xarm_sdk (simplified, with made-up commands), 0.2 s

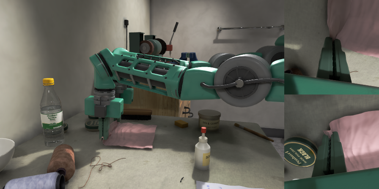R 658 -114 667, 7 1 -100, -99 -12 -7, 2. L 639 49 667, 7 1 -100, -99 -12 -7, 2. Base. Camera 344 636 961, 26 -94 -22, -96 -27 -1
right.set_servo_cartesian([658.5, -113.9, 666.9, -176.1, 0.0, -83.2])
right.set_gripper_position(17)
left.set_servo_cartesian([639.0, 49.0, 666.5, -176.2, -0.1, -83.3])
left.set_gripper_position(17)
base.move(0.0, 0.0, 0.0)

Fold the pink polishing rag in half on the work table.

right.set_servo_cartesian([631.1, -116.7, 690.8, -171.0, -0.1, -83.2])
right.set_gripper_position(43)
left.set_servo_cartesian([611.6, 46.2, 690.4, -171.1, -0.2, -83.3])
left.set_gripper_position(42)
base.move(0.0, 0.2, 0.0)
